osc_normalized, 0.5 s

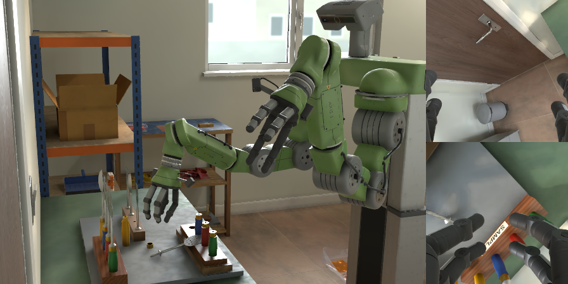R 643 -49 182, 29 15 -94, 68 66 32, 26, tips 18 -21 146, 18 21 147, -18 21 147, -18 -21 146. L 543 469 502, 66 33 -68, -29 -72 -63, 126, tips 18 74 147, 18 -74 147, -18 -74 147, -18 74 147. Base. Camera 935 1409 745, -29 -93 -22, -95 30 1

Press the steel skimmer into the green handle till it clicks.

[-0.095, -0.204, -0.220, -0.258, 0.250, 0.401, 0.58, 0.000, 0.000, 0.000, 0.000, 0.000, 0.000, 0.000, 0.000, 0.000, 0.000, 0.000, 0.000, 0.000, 0.000, 0.000, 0.000, 0.000, 0.000, -1.00, 0.000, 0.000, 0.000, 0.000, 0.000, 0.000, 0.000, 0.000, 0.000, 0.000, 0.000, 0.000, 0.000, 0.000, 0.000]
